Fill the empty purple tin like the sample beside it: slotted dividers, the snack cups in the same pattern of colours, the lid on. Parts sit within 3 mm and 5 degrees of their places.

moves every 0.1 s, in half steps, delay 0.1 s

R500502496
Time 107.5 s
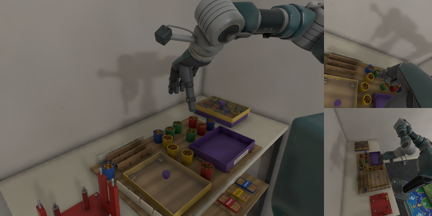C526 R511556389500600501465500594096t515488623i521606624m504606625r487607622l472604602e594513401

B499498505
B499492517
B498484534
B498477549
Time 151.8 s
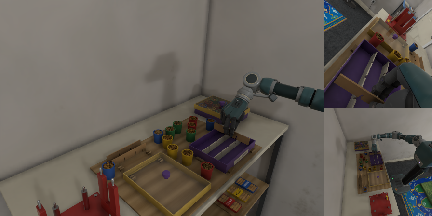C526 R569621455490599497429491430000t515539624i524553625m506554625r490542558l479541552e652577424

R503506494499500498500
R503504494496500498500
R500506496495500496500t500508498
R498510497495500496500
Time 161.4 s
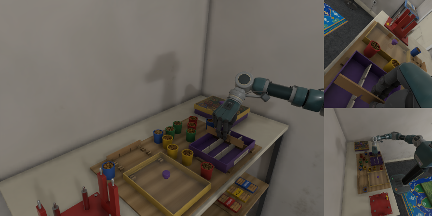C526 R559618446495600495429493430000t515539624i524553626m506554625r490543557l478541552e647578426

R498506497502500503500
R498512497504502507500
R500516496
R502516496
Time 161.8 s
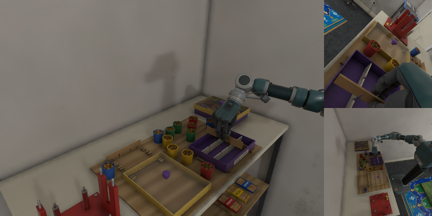C526 R559620446493600496429492430000t515539624i524553626m506554625r490543557l478541552e648578425

R501512495
R503506494
R503506494498500497500
R500506496495500496500
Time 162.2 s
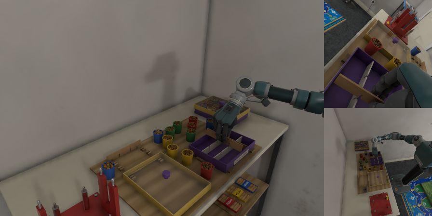C526 R559622446492600496429492430000t515539624i524553626m506554625r490543557l478541552e649579425

R496510498494500494500
R497510499495500496500
R499512498
R501512497
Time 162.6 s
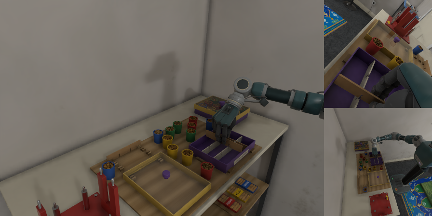C526 R559624446495600493429492430000t515539624i524553626m506554625r490543557l478541552e646580425

hold
hold
hold
R500512496
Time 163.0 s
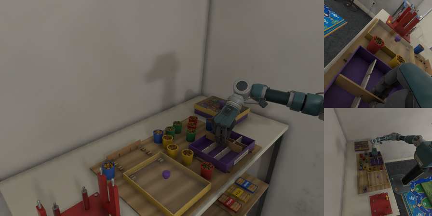C526 R559625446495600493429491430000t515539624i524553626m506554625r490543557l478541552e646581425

R500522496
R500528496
R501524497502502499500t501506499i499497499m500497499
R501516497t500502500i500499500m500499500
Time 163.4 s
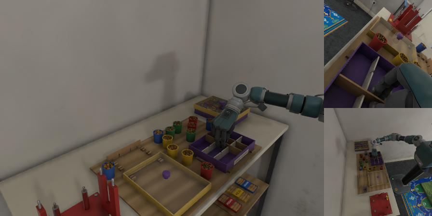C526 R559629446495600493429491430000t515539624i524553626m506554625r490543557l478541552e646582424

R500508496t500499500i500501500m500501500
R500504496500500500500i500501500m500501500
Rt500498500i500502500m500502500
Rt500498500i500503500m500503500
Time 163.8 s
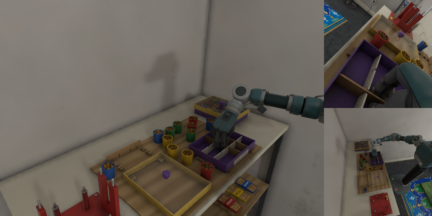C526 R559631446495600493428492431002t515538625i524554626m506555626r490543557l478541552e646583424

Rt500494500i500507500m500506500r500499501l500499501
Rm500506500r500498504l501498503
Rr500500504l500499503
R501482497r500499503l501498503
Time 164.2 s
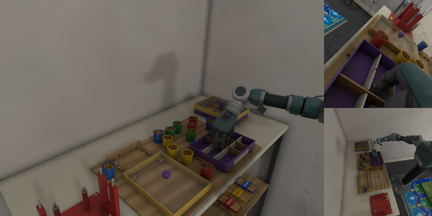C526 R559631446495600493428492431013t515533625i524561626m506561625r490541559l478540554e646583424

R501458497t500501500i500499500m500499500r500500502l500499504
R494434497500504500500r500500503l501499504
R483422494500508500500r500500502l500501503
R457430493500520500500r500500502l500500502
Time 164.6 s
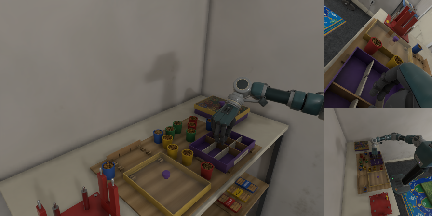C526 R558621446495600493427492432013t515533625i524560626m506561626r490541563l479539558e646580425

R428448491502534499500r500500502l500500501e461490516
R401474488500544500500r500500502
R386488488500552500500r500499501
R381498486500556500500r500499501
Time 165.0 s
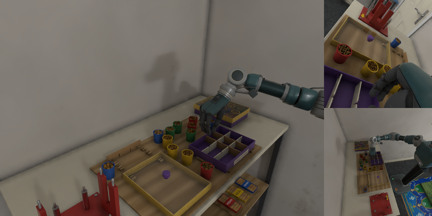C526 R542612444494600494413492452013t515533625i524560626m506561625r490541565l478539560e640578428

R379500487503556501500
R378500485503556501500
R378500485503558501500
R378500485503558501500
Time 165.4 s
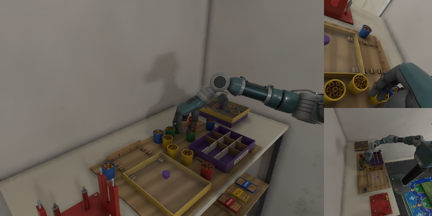C526 R517611442493600497401493490013t515533625i524560626m506561625r490540566l478539560e625581429

R378502485503556501500
R378504485502556499500
R378504485502556499500
R380504484502556499500
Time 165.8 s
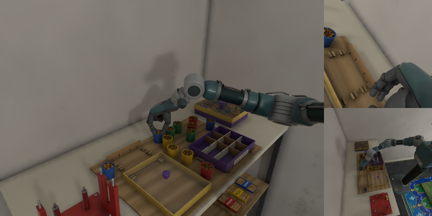C526 R492611440493600501405494530013t515533625i524560626m506561625r490540566l478539560e603582426

R383506485502556499500
R399512485502550499500
R419520487502540499500
R447530492502528499500
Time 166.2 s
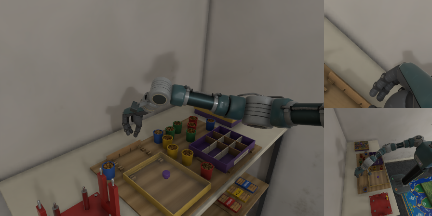C526 R469612438495600503422494562013t515533625i524560626m506561626r490540566l478539560e576579415

R468540493502518499500
R488536495
R497518495
hold
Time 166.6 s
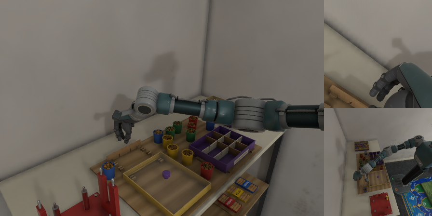C526 R462618438495600504429494570013t515533625i524560626m506561626r490540566l478539560e566578407

hold
R502524496
R502546496e496506493
R502558496
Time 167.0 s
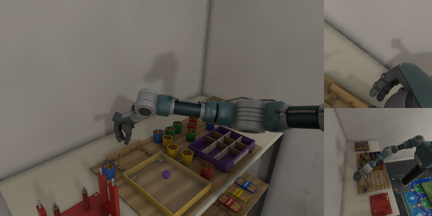C526 R462621438495600505429493570013t515533625i524560626m506561626r490540566l478539560e566579407

R502550496t500504500i500496500m500497500
R501538495t500506500i500493500m500495500
R502522496m500494500
R502508496t500506500i500493500m500494500
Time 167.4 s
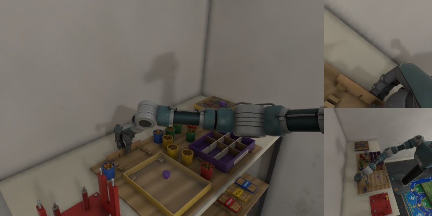C526 R462630438495600505429493570005t515537625i524556626m506557626r490540566l478539560e566582405

Rt500505500m500494500
Rt501504498i499496498m500499498
R502498496t501508496i498495497m499498497r500500497l501501498
R502480496
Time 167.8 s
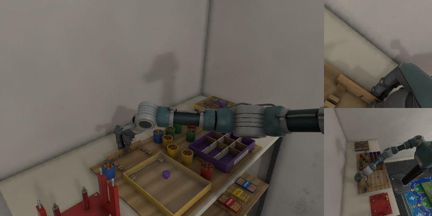C526 R462630438495600505429493570000t515539625i524553626m507554626r490540566l478539560e566583405

R502456496t501507498m500498499r500500497l501500497
R507430496501498502500r500500497l500500498
R513416495500494500500r500500497l500500498
R537422497500482500500e541476546
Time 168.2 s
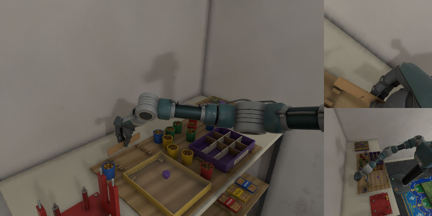C526 R463620437495600505428493570000t515540624i524553625m507555625r490540562l479539556e567580407

R563438498500468500500t501506498i499496499m499497499r500500497l500501498
R592466499500454500500
R606486496500446500500
R614498494500442500500r500501499l500501498
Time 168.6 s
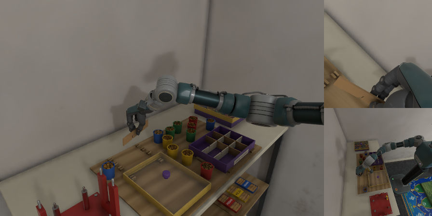C526 R477610437494600504413493550000t514540624i524553626m506555625r490540559l478540554e580579418

R614500494500440500500
R613502495500440500500
R613502495500440500500r499501499
R614504494500440500500
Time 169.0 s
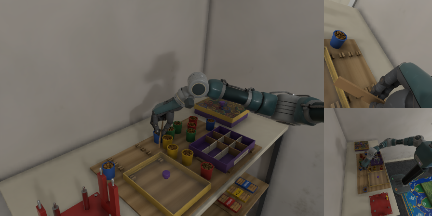C526 R500609437493600501401493510000t514539624i524553626m506555625r490541558l478541552e606582427

R614504496499440498500
R614502496499442498500
R613502495499442498500
R613506495500442500500
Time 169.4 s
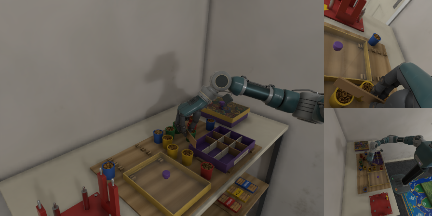C526 R524610437493600498405493469000t514539624i524553626m506555625r490542558l478541552e625581429

R608508495500442500500
R593516497499450498500
R574526496499462498500
R548540495499474498500
